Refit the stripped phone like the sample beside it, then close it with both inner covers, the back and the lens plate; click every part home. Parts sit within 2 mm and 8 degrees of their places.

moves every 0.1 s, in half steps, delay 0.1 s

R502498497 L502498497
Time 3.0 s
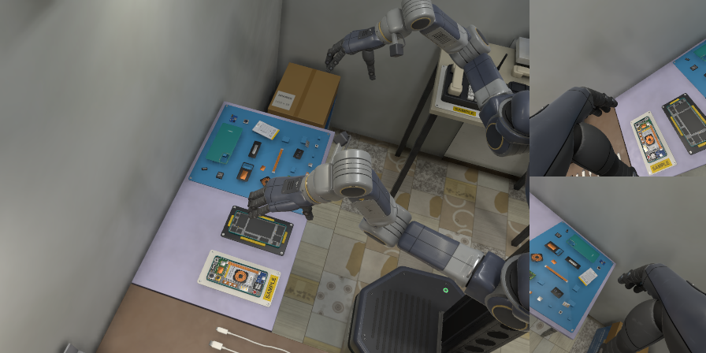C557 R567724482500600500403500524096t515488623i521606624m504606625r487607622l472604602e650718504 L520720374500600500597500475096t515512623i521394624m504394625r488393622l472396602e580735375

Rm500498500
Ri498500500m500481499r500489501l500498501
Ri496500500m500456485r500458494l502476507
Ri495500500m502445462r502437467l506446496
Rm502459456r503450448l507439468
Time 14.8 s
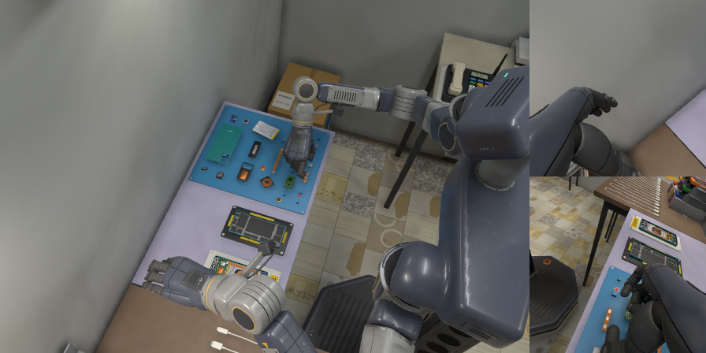C557 R544788447525596490464500407026t516518606i516576608m506544575r490540566l479539560e613750479 L473718330477597512585526454096t515512623i521394624m504394625r488393622l472396602e547715257

hold
hold
hold
hold
hold
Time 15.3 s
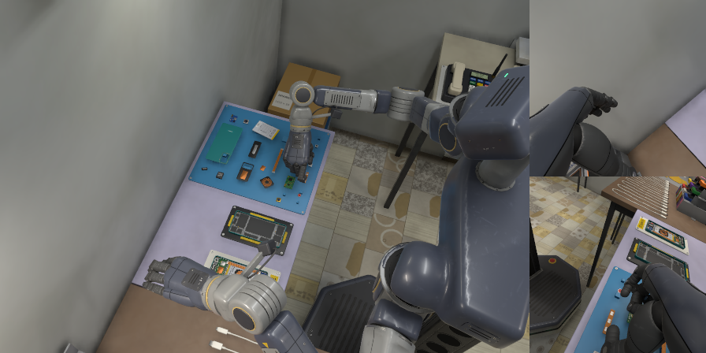C557 R544791445526596492469500405026t516518606i516576608m506544575r490540566l479539560e611750478 L473718330477597512585526454096t515512623i521394624m504394625r488393622l472396602e547715257

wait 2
R515524484t499497501i499503500
R525548469
R518544476i500502500
R506530492
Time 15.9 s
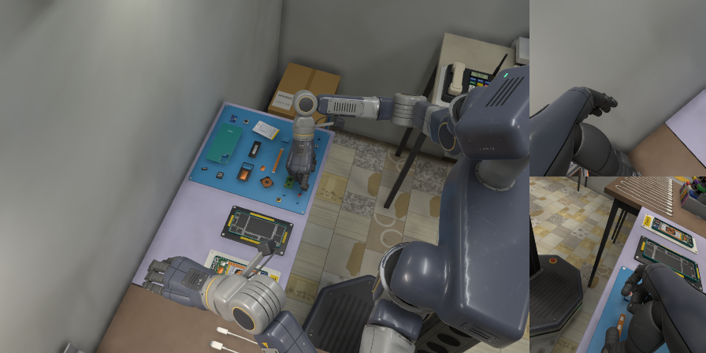C557 R547797441526596492469500405030t516516607i516578608m506544575r490540566l479539560e614753476 L473718330477597512585526454096t515512623i521394624m504394625r488393622l472396602e547715257

R502522501
R502516501498500499500
R503510500e499498502
R503508500
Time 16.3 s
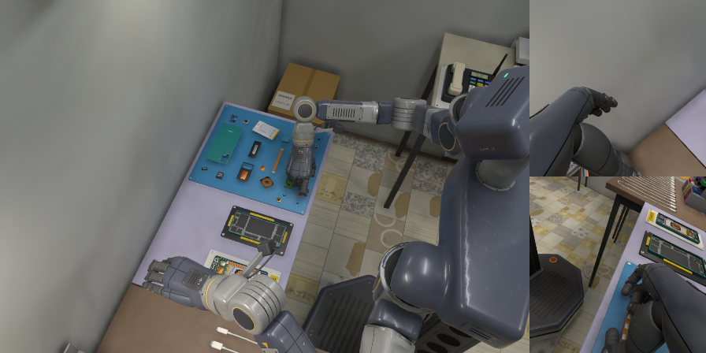C557 R547802441527596491469500405031t515515607i516578608m506544575r490540566l479539560e615756474 L473718330477597512585526454096t515512623i521394624m504394625r488393622l472396602e547715257

hold
hold
hold
R503492500
R503480500
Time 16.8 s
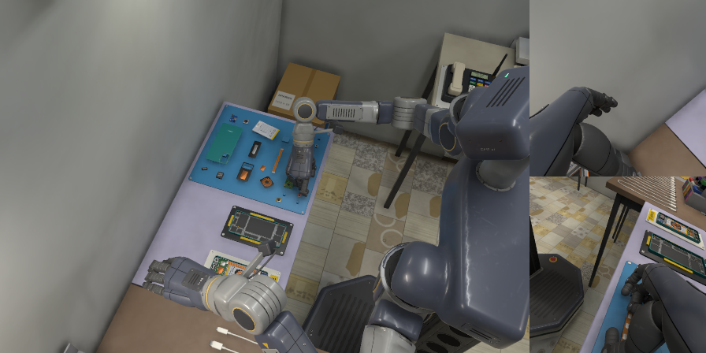C557 R547802441526596491469500405030t516515607i516578608m506544575r490540566l479539560e615755475 L473718330477597512585526454096t515512623i521394624m504394625r488393622l472396602e547715257

R503474500
R503476500
R503486500
R502494501
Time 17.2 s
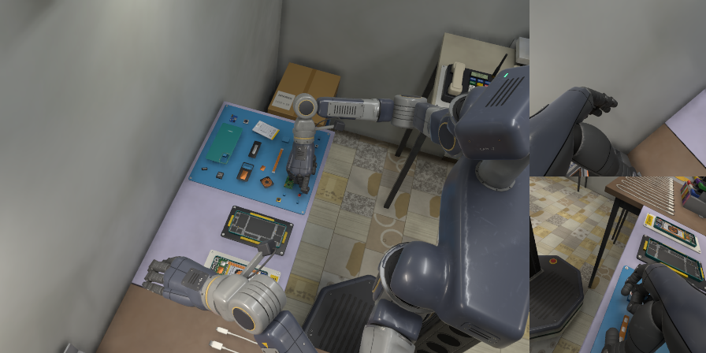C557 R547798441526596491469500405031t515515607i516578608m506544575r490540566l479539560e615754476 L473718330477597512585526454096t515512623i521394624m504394625r488393622l472396602e547715257

hold
hold
R493500520
R484502535
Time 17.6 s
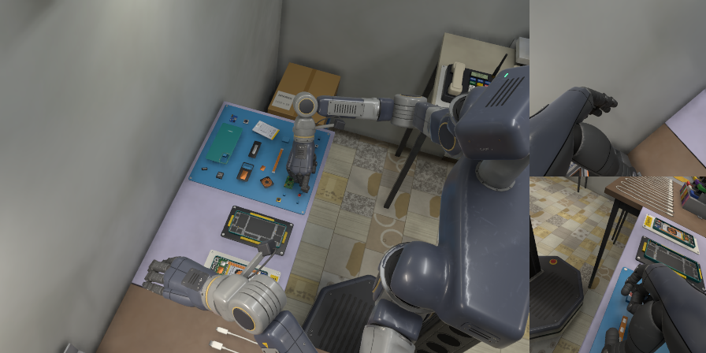C557 R547797441526596491469500405031t515515607i516578608m506544575r490540566l479539560e615754476 L473718330477597512585526454096t515512623i521394624m504394625r488393622l472396602e547715257

R488512526
R498522509502500501500
R503520500
R503514500
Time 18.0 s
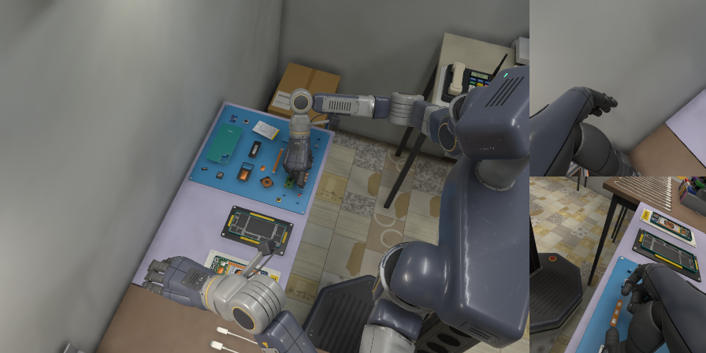C557 R545800446526596491469500405031t515515607i516578608m506544575r490540566l479539560e612753476 L473718330477597512585526454096t515512623i521394624m504394625r488393622l472396602e547715257

R503512500
R502512501
hold
hold
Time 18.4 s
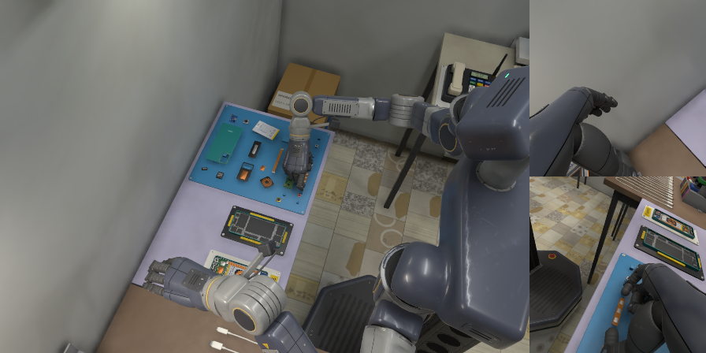C557 R545801446526596492469501405031t516515607i516578608m506544575r490540566l479539560e612753476 L473718330477597512585526454096t515512623i521394624m504394625r488393622l472396602e547715257

Rt499501500
R504510501
Rt498501500
hold
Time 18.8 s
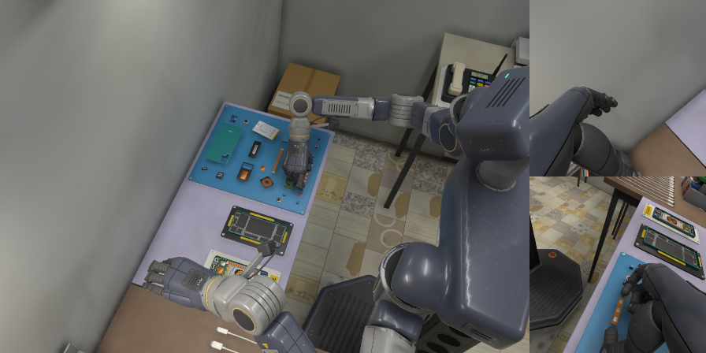C557 R544801446526596493469502405030t517515607i516578608m506544575r490540566l479539560e612753476 L473718330477597512585526454096t515512623i521394624m504394625r488393622l472396602e547715257

R504508501t497500500
R504498501e502496504
R504486501
R504476501
R504476498t501500500
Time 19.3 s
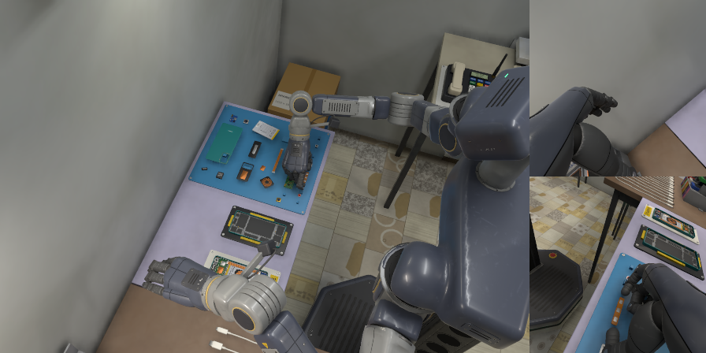C557 R545800446526596493469501405030t515516607i516578608m506544575r490540566l479539560e612753477 L473718330477597512585526454096t515512623i521394624m504394625r488393622l472396602e547715257

R503484500
hold
hold
hold
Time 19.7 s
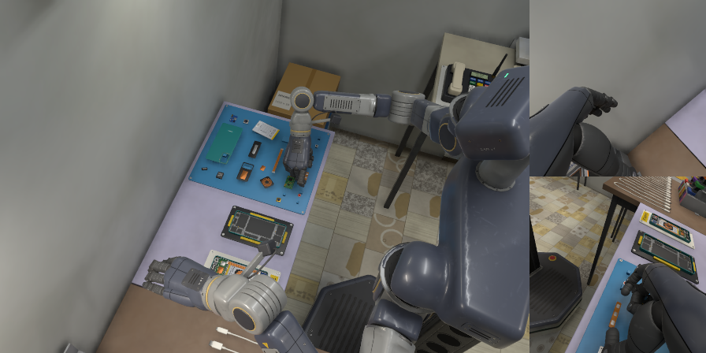C557 R545797446526596492469500405030t516515607i516578608m506544575r490540566l479539560e612752477 L473718330477597512585526454096t515512623i521394624m504394625r488393622l472396602e547715257

R503506500t500501500i500499500
R503510500t500504499i500496499m500500497r500500498l500500498
R503510500t500501500i500499500m500500499r500500499l500499500
R501510498t501504499i501496499m500500499r500500498l500500499
